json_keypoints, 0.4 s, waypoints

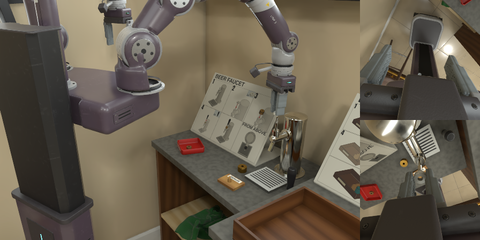R 425 -461 269, -1 0 -100, -66 -75 1, 21. L 321 121 461, 0 0 -100, 0 -100 0, 94. Base. Camera -603 -763 674, 76 51 -39, 55 -83 -2
{"right": {"points": [426.0, -461.1, 389.3, 438.1, -445.5, 269.1, 411.0, -476.1, 269.4]}, "left": {"points": [320.3, 120.4, 581.1, 320.7, 63.6, 461.0, 320.8, 177.6, 461.2]}, "base": [0.0, 0.0, 0.000]}

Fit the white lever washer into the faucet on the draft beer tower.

{"right": {"points": [427.2, -462.2, 382.2, 438.1, -448.8, 262.1, 414.2, -475.7, 262.4]}}
